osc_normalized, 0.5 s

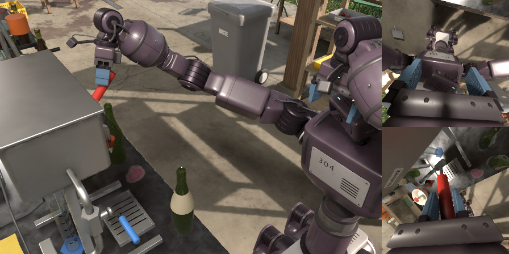R 664 -566 1400, 35 16 -92, -41 -86 -31, 30. L 316 -14 1469, 0 0 -100, 0 -100 0, 94. Camera 963 303 1913, -46 -63 -62, -81 59 0

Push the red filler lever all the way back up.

[0.025, 0.005, 0.019, 0.013, 0.061, 0.000, 1.00, -0.017, -0.026, 0.009, 0.005, -0.005, 0.000, -1.00]
